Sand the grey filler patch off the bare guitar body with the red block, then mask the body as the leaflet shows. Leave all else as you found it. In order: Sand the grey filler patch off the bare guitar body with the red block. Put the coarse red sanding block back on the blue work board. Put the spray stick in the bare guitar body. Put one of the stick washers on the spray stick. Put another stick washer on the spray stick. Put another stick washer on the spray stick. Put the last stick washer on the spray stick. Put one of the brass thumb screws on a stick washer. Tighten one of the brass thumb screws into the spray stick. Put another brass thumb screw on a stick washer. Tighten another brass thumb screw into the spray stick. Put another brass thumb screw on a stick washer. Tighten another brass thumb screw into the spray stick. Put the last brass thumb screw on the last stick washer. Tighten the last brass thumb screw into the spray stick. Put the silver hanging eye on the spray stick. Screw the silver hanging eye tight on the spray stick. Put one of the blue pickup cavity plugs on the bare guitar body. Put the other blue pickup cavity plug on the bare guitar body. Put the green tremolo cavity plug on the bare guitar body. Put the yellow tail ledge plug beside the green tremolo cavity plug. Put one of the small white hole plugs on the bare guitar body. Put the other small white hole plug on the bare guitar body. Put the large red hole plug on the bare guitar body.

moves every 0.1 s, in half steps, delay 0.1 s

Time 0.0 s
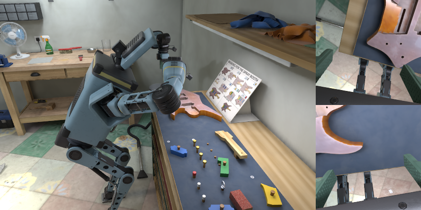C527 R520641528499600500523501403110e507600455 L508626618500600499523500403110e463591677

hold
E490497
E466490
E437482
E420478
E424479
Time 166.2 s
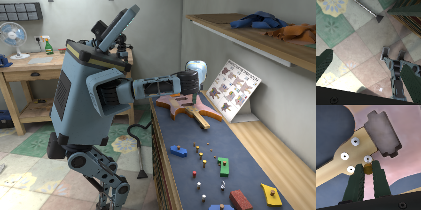C527 R554656554500600500504500600015e532592482 L431633661501600500550500414110e356595663

R500506500
R500506500
R500504498
R500500496
R500500496
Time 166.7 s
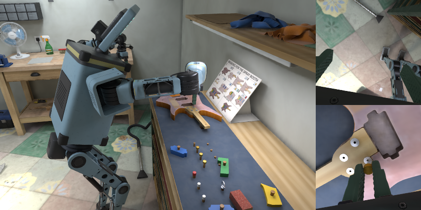C527 R554658554500600500504500600015e532593482 L431633661501600500550500414110e356595663

R500502500
R500506500
R500508500
R500510500
R500512500
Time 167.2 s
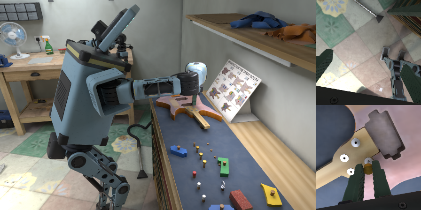C527 R554659554500600500504500600015e532594481 L431633661501600500550500414110e356595663

R500512500
R500510500
R500510500
R500508500
hold
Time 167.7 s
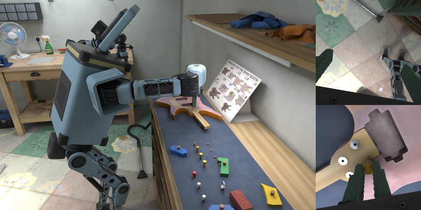C527 R553662554500600500504500600015e532595481 L431633661501600500550500414110e356595663

R500502500
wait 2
R500504500500544500500e500494504
R500506500500590500500
R500506500500610500500e500494504
R500506500500612500500
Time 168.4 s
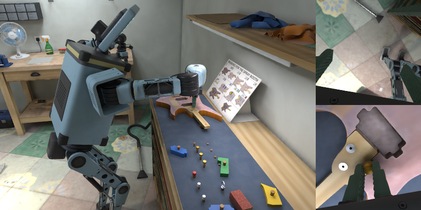C527 R553662554500600500525500597014e532594482 L431633660501600500550500414110e356595663

R500506500500612500500
R500506500500612500500e500498504
R500506500500612500500
R500506500500612500500e498492500
R500506500502612500500
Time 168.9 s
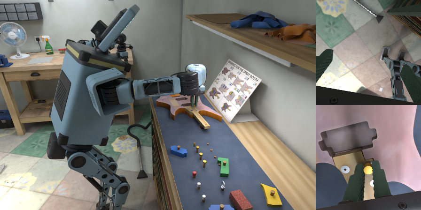C527 R554662554500600500596500528014e532593482 L431633660501600500550500414110e356595663

R500506500502612500500e500494502
R500506500500612500500
R500506500500612500500
R500506500500612500500e500494506
R500506500500612500500
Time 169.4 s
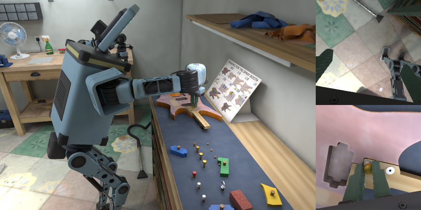C527 R554662554500600500566500425014e532592482 L431633660501600500550500414110e356594663

R500506500502614500500e500494502
R500506500502612500500
R500506500502612500500e500494504
R500506500500612500500
R500506502502612500500e498490502
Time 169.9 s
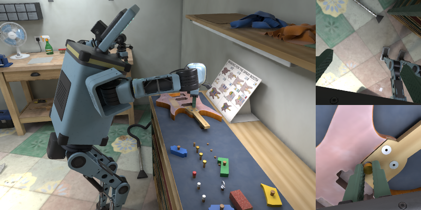C527 R554662554500600500469500405014e532589483 L431633660501600500550500414110e356595663

R500506502502612500500
R500506500502612500500
R500506500500604500500e498492502
R500506500500566500500
R500506502500526500500
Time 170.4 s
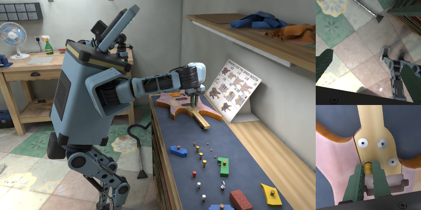C527 R554662554500600500403500475014e531587484 L431633660501600500550500414110e356595663

hold
hold
R500504500500452500510
R500502500500404500505e502508496
R500502500500384500500
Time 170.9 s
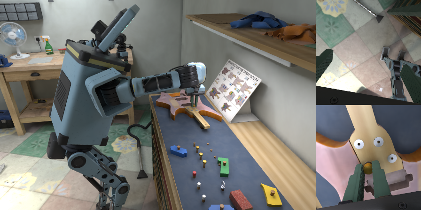C527 R554662554500600500404500474014e531587484 L431633660501600500550500414110e356595663

R500502500500382500500e502508498
R500502500500384500500
R500502500498384500500
R500500500498384500500e500506498
R500500500500384502500
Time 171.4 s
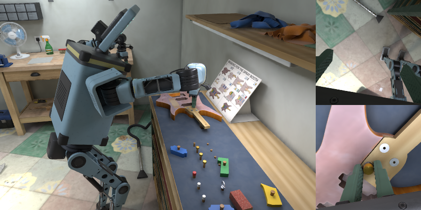C527 R554663554500600500478500403019e532590483 L431633661501600500550500414110e356595663

R500500500500384500500
R500502500498384500500e500506500
R500500500498382500500
R500500500500382500500
R500502500500384500500e502508500
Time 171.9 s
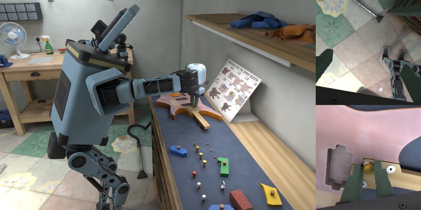C527 R554662554500600500576500435019e532592482 L431633661501600500550500414110e356594663

R500500500500384500500
R500500500500384500500e500500498
R500500500500384500500
R500500500498384500500
R500502500498384500500e500506500
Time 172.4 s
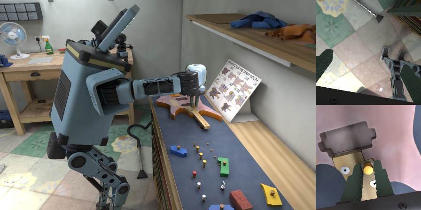C527 R554663554500600500597500526019e532593482 L431633661501600500550500414110e356595663

R500500500500384500500
R500500500500384500500e500502498
R500500500500384500500
R500500500500384500500
R500500500500384500500e500502498
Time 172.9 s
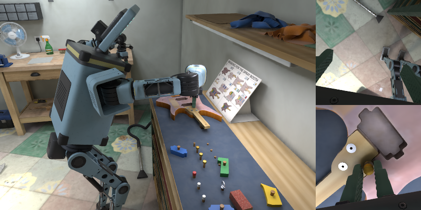C527 R553663554500600500512500599019e532595482 L431633661501600500550500414110e356595663

R500500500500384500500
R500500502500382500500
R500502500500390500500e500504498
R500500500500432500500
R500500500500476500500
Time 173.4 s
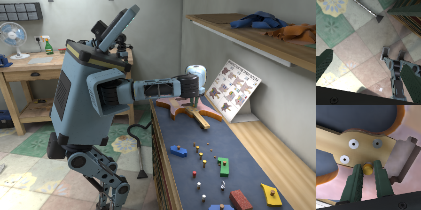C527 R553663554500600500419500558019e533596482 L431633661501600500550500414110e356595663

R500500500
hold
hold
hold
R500500500500548500493
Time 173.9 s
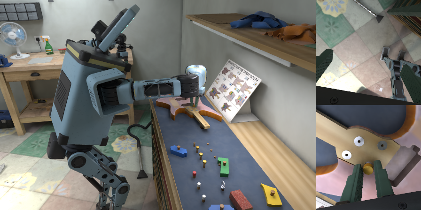C527 R554663554500600500413500549019e533596481 L431633661501600500550500414110e356595663

R500500498500596500500e500496500
R500500498500614500500
R500500500500616500500e500494502
R500500500500618500497
R500500500500616500497e498492498
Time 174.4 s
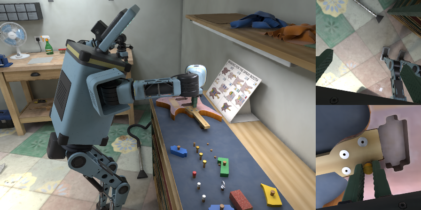C527 R554663554500600500472500596015e532595481 L431633661501600500550500414110e356595663

R500500500500616500497
R500500500500616500500
R500500500500616500497e500494502
R500500500500616500497
R500500500500618500500e498490498
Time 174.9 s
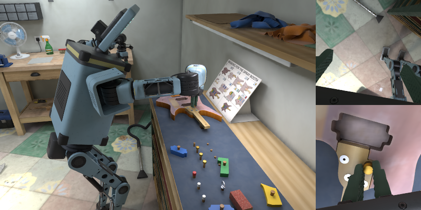C527 R554663554500600500579500561015e532594482 L431633661501600500550500414110e356594663

R500500500500618500497
R500500500500616500500
R500500500500616500500e500494502
R500500500500616500497
R500500500500616500500e498490498
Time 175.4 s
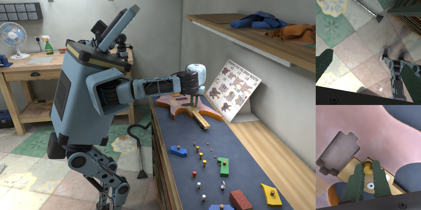C527 R553663554500600500595500469015e532593482 L431633661501600500550500414110e356594663

R500500500502616500500
R500500500502616500500e498488498
R500500500500618500500
R500500500500618500500
R500500500500616500500e500494504
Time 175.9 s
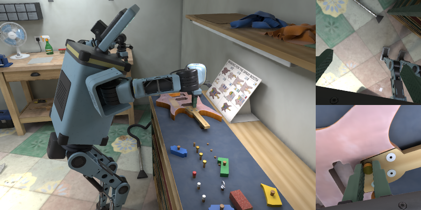C527 R553663554500600500506500400015e532590483 L431633661501600500550500414110e356594663

R500500500500616500500
R500500500500616500500e498490502
R500500500500616500497
R500500500500616500500e496484502
R500500500502608500497
